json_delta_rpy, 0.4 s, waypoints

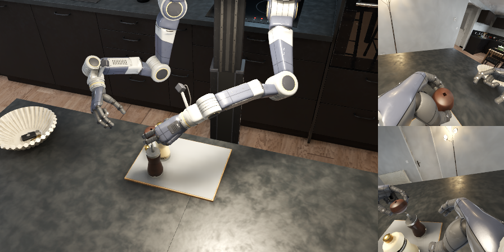R 444 -370 1115, 19 74 -64, 97 -26 0, 70, tips 15 5 125, 24 89 126, 6 90 126, -10 40 66, -21 39 60. L 525 -204 1131, -36 -65 -67, -87 49 1, 49, tips 15 -16 124, 24 -80 125, 6 -80 125, -10 -42 56, -22 -42 51. Base. Camera 1462 131 2014, -74 -16 -66, -18 98 -3

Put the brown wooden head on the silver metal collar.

{"right": {"position": {"x": -0.4, "y": 1.0, "z": 0.6}, "thumb": {"thumb_x": 0.0, "thumb_y": -0.1, "thumb_z": 0.0}, "index": {"index_x": 0.0, "index_y": 0.2, "index_z": 0.0}, "middle": {"middle_x": 0.0, "middle_y": 0.2, "middle_z": 0.0}, "ring": {"ring_x": 0.0, "ring_y": 0.0, "ring_z": 0.1}, "little": {"little_x": 0.2, "little_y": 0.0, "little_z": 0.1}}, "left": {"position": {"x": 1.5, "y": -3.4, "z": -7.4}, "rotation": {"roll": -0.4, "pitch": -0.1, "yaw": 0.6}, "grip": 0.36, "thumb": {"thumb_x": 2.1, "thumb_y": -34.0, "thumb_z": -9.9}, "index": {"index_x": -2.0, "index_y": 17.8, "index_z": -2.9}, "middle": {"middle_x": -0.1, "middle_y": 17.8, "middle_z": -4.3}, "ring": {"ring_x": -0.5, "ring_y": 0.5, "ring_z": 0.6}, "little": {"little_x": 0.7, "little_y": 0.8, "little_z": 0.6}}}
